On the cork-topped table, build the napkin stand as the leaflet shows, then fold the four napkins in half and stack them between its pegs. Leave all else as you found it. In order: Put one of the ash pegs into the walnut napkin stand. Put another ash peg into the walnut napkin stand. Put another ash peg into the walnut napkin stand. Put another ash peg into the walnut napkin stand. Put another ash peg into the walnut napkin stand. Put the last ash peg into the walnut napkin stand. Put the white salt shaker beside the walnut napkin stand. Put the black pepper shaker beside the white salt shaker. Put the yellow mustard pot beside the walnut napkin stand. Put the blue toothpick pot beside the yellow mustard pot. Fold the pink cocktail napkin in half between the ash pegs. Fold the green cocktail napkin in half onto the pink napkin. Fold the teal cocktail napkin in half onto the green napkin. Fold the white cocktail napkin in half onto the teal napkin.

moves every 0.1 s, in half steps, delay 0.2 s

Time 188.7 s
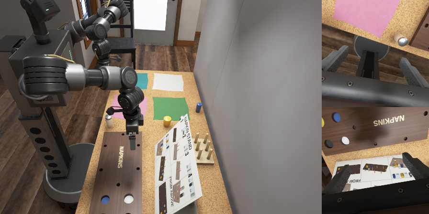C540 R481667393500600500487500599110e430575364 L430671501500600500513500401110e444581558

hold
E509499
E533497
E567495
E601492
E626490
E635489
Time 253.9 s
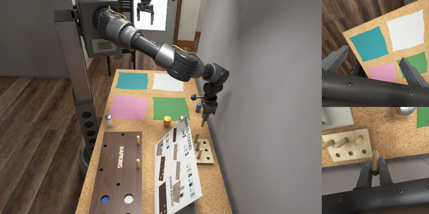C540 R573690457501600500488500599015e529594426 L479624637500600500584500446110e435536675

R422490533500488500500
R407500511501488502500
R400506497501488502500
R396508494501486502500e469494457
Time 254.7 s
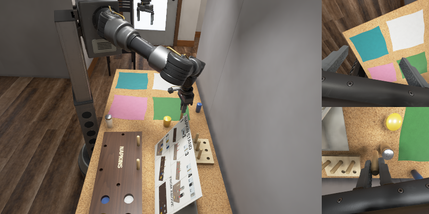C540 R540689465500600500472500596015e520593414 L479624637500600500584500446110e434536675

R398508494500488500500
R399508491500488500500
R402512487501490502500
R404518484501492502500
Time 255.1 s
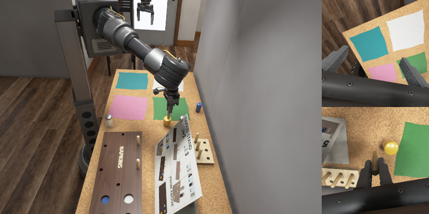C540 R520690464501600500464500593015e515595410 L479624637500600500584500446110e434536675

R403522477500494500500
R404522475500494500500
R403522473
R405522472501496502500
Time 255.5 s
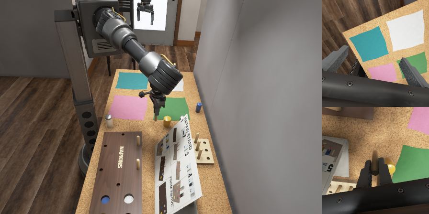C540 R504694461501600500460500592015e511597406 L479624637500600500584500446110e434536675

R403522473501494502500
R404522475500494500500
R402524476500494500500
R404524475
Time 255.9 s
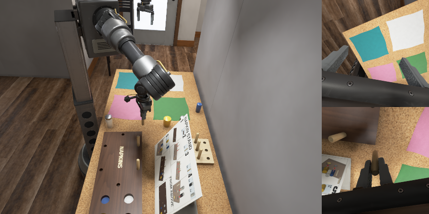C540 R486698456500600500457500590015e504600402 L479624637500600500584500446110e434536675

R410522476503496501500
R418520476
R435522477
R455526482499500498500
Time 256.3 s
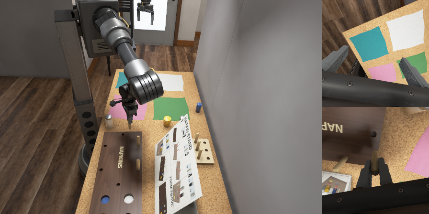C540 R466703451499600500455499589015e492603395 L479624637500600500584500446110e434536675

R475526490
R487522497
R497512499
R498506501
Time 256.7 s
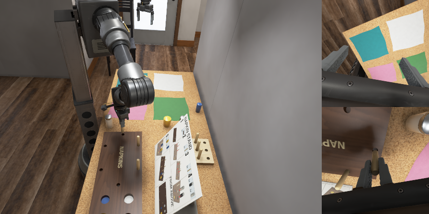C540 R459707449500600500455500589015e487606394 L479624637500600500584500446110e434536675

hold
hold
hold
hold
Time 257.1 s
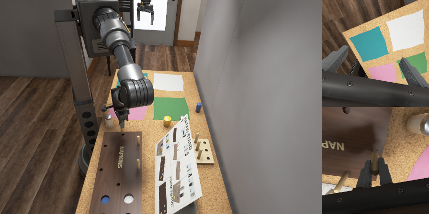C540 R459709449500600500455500589015e487607394 L479624637500600500584500446110e434536675

R502504499
R502508499
R500512500
R498510501
R500510500
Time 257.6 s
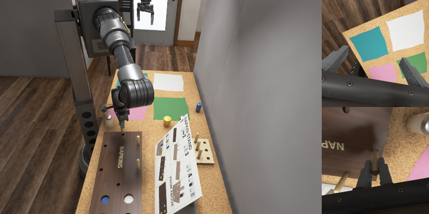C540 R459710449500600500455500589015e487608394 L479624637500600500584500446110e434536675

R500510500
R500512500
R500510500
R500510500
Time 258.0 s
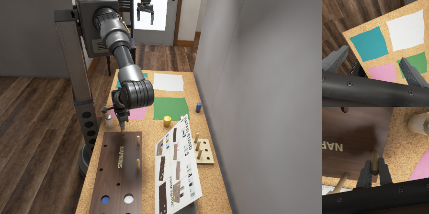C540 R459712449500600500455500589015e487610395 L479624637500600500584500446110e434536675

R497512499
R497512499
R499510498
R500510500
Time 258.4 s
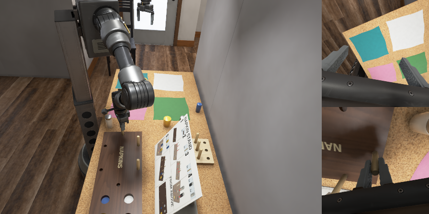C540 R459714449500600500455500589015e487611395 L479624637500600500584500446110e434536675

R500510500
R500510500
R500510500
R500512500
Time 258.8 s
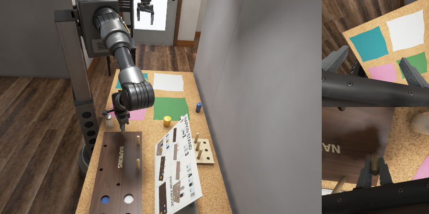C540 R459716449500600500455500589015e487612396 L479624637500600500584500446110e434536675

R500514500
R500500500
hold
hold
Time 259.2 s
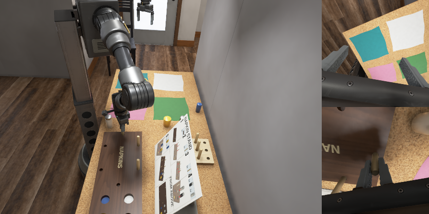C540 R459716449500600499455501589015e487612396 L479625637500600500584500446110e435536675

hold
hold
hold
R499500498500500500527
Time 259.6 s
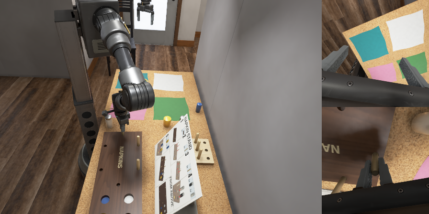C540 R459716449500600500455500589015e487612396 L479624637500600500584500446110e434536675

R499500498
hold
hold
hold
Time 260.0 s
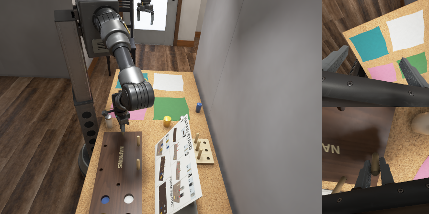C540 R459716449500600500455500589033e487612396 L479624637500600500584500446110e434536675

hold
hold
hold
R500492500
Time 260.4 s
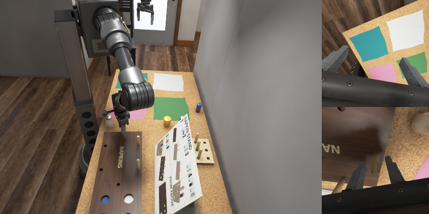C540 R459716449500600500455500589042e487612396 L479624637500600500584500446110e434536675

R500482500
R500466500
R503452501
R516446505500496500500
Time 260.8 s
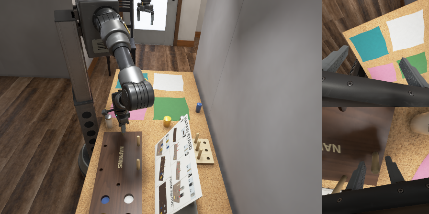C540 R459713449500600500455500589042e487610395 L479624637500600500584500446110e434536675

R533446512502492499500
R556460521502486499500
R570472523500482500500
R583482523498478501500
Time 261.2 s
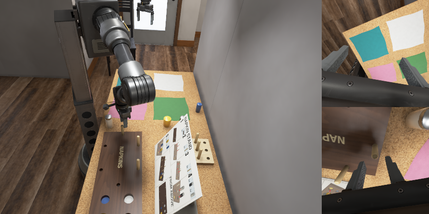C540 R464703451500600501450499587042e490602393 L479624637500600500584500446110e435536675

R589484524498476501500
R593484524498476501500
R592482527498476501500
R592482527498476501500
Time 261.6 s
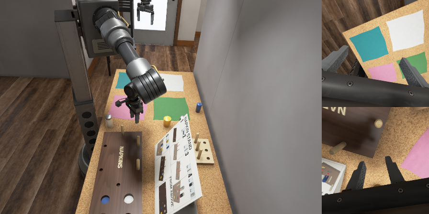C540 R481700456500600501438499578042e500602399 L479624637500600500584500446110e435536675

R592482527498476501500
R592484527498476501500e543490532
R593484529499476498500e541490533
R591488530499474498500
